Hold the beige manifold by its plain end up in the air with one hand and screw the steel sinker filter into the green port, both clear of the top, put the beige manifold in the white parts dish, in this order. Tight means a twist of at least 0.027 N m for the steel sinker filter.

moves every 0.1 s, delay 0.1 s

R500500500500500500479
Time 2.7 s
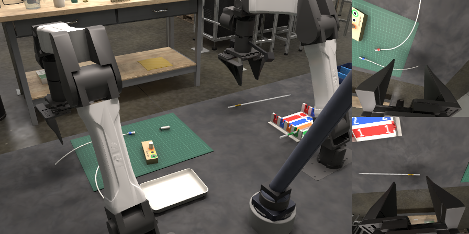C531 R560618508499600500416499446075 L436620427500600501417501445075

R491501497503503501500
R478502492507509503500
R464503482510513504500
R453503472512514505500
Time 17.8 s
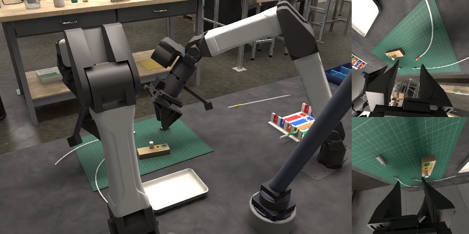C531 R489632462445581479532497405053 L456625435535588533411520541054

R506500527498496511500 L533513512525544492500
R505501524499496510500 L533514509522541491500
R505502521499497509500 L530512508519537492500
R504504518499497507500 L526508508517532493500
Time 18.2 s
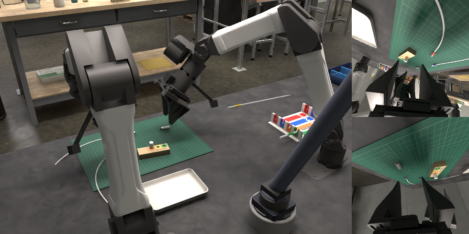C531 R493633473439576477533497405053 L466630438556577531440512579054

R502503515499498506500 L521506506514525494500
R501502513 L516504505511518495500
R500502508 L512502503507512496500
hold
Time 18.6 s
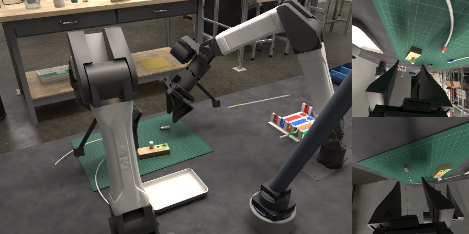C531 R496635478436573476533497406053 L472633440566571524462504592054

hold
hold
hold
R489506500499500503480 L506507509504502499500
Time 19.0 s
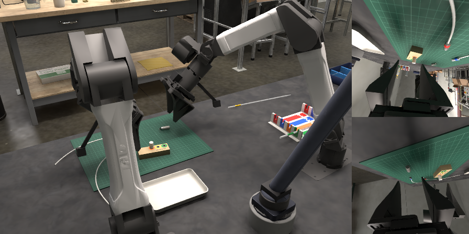C531 R496635480435572475533497406053 L473633440569569522468501595054

R481513499497501504500 L509516516506503500500
R479521498 L512524518507504500500
R481524498496501503500 L511526517506503500500
R486521497497501502500 L508523513504502499500
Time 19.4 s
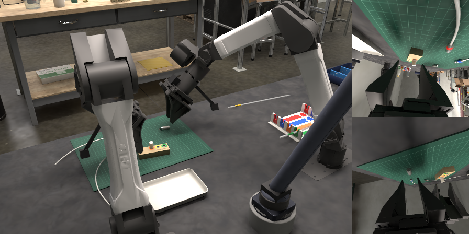C531 R494639479435571474533496406033 L476637442570568521471500596054

R492517498 L505518508
R495511498
R497506499499500501500
L502502503
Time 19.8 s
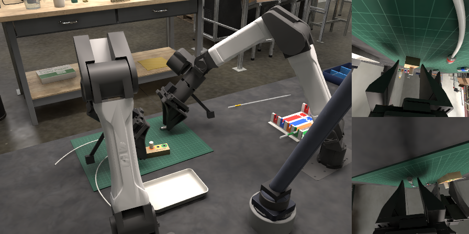C531 R491645478435571473533494406033 L477643444570568521473497596054

hold
hold
hold
R497500499499500501466 L502500501500499499460
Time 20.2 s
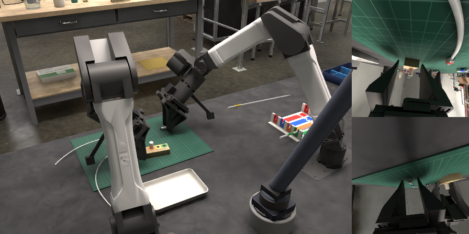C531 R491645479435571473533494406033 L477644444570568522474496596054

L502500501500499499460
L502500501500499499460
hold
R499501498
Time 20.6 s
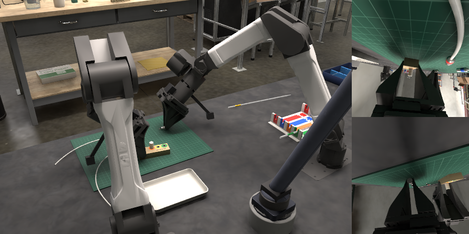C531 R491645479434570473533494406010 L478644444570568522473496596031

R502502497498500499500 L502500499498500498500
R505501495497500497500 L503498497497499498500
R511491491494501494500 L501491501498497498500
R516479487489504491500 L499483506499493499500
R521465489483509488500 L500476516502487502500
R524456492478515486500 L503473522505480504500
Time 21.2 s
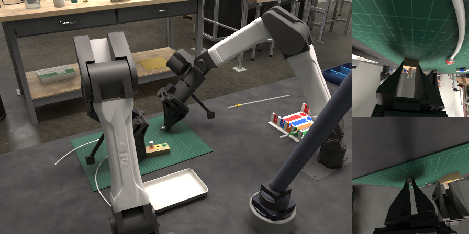C531 R492644478436571472532492406010 L477643444570568522472497596031

R529459495472520482500 L513476521506474505500
R535467496467524479500 L521482518506468506500
R539472494463526476500 L528486517507464505500
R540476492461527475500 L531488519508461505500
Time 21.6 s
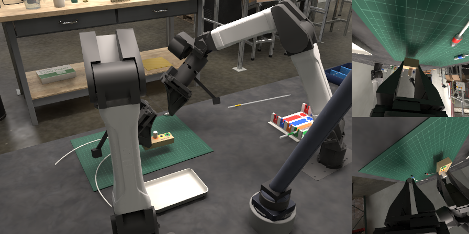C531 R496631480438572469516473405010 L482636446563570535458492590031

R539477491461528475500 L531489521509459504500
R537476491461528476500 L530487522511458504500
R535476491461528477500 L529486521512457503500
R533477490461528478500 L529485519512457503500
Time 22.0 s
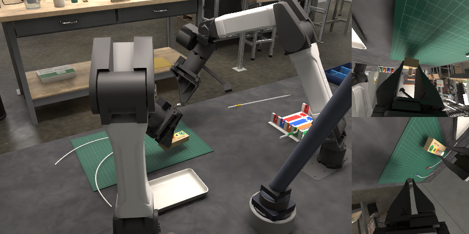C531 R506624482443573462485445418010 L495635446546572552435487575031

R532477488461528478500 L529486518512457503500
R531477486462528478500 L528488516512457503500
R529478486462528479500 L527491513511458504500
R529480486462529479500 L526495509509458506500
